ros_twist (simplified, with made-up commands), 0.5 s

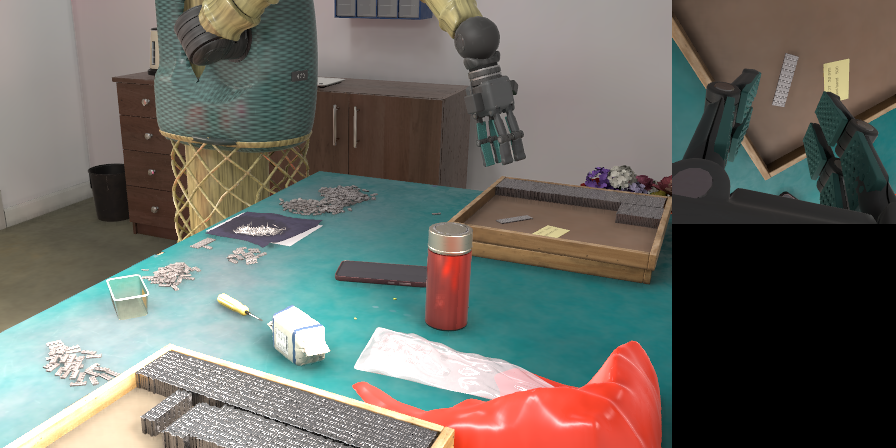R 951 -174 163, 32 2 -95, 87 -39 28, 50. Camera 1656 -1423 495, -64 69 -32, 73 68 0

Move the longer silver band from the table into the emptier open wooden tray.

finished: true
